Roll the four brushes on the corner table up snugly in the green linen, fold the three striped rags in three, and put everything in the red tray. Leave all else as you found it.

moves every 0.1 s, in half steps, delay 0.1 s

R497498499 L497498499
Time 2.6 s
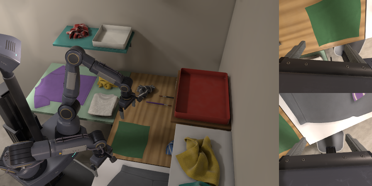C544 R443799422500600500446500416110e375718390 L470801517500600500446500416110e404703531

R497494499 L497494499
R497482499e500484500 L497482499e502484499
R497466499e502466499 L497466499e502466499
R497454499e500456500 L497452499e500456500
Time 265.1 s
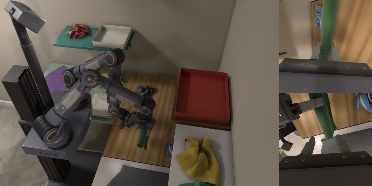C544 R493795475487599506591514460059e430710493 L497815497581556483445583512023e455709535

R501514532503490505500 L494492501495500477500
R499514529503490505500 L494492501496500479500
R499514529501488506500 L493492500496500479500
R499512529501488506500 L493492500496500479500
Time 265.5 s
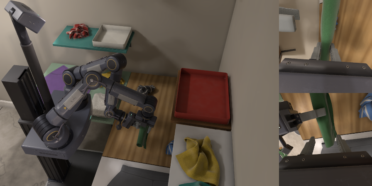C544 R493798482483598506593518468059e431714494 L496814497589542481459591509023e457715531

R499512526503490505500 L494494501495500480500
R500510523502490503500 L494494501494500478500
R499508522502490503500 L494494501496500479500e502536464
R498506515502492503500 L496496500498500485500
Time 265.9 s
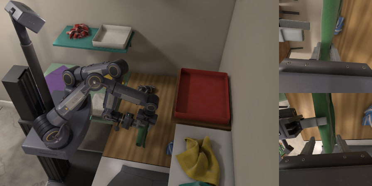C544 R494801487478597505594522476059e433717495 L495812497594527480473596505023e460723526

hold
hold
hold
L497498499
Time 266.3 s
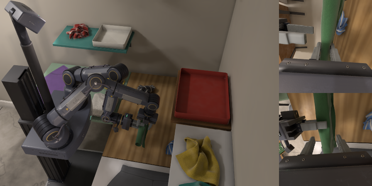C544 R494802489476597505595524480059e434719495 L495812497596521480480598504023e459726522

hold
hold
hold
hold
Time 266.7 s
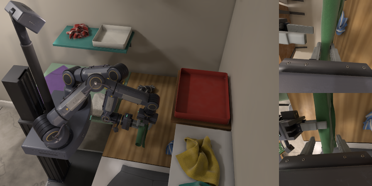C544 R494802489476597505595524480059e434719495 L495812497596521480479598504023e459726522

hold
hold
hold
R497504499
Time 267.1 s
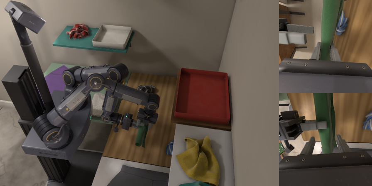C544 R494802489477597505595524480059e434719495 L495812497596521480479598504023e459726522

R496508500500500500496
R496512500
R496512500500500500494
R495512499
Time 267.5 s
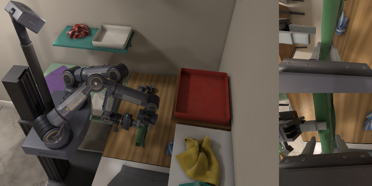C544 R493804490476597505595524480053e434719496 L495812497596521480479598504023e459726522

R496510500
R496510500
R496508500500500500497
R495508499
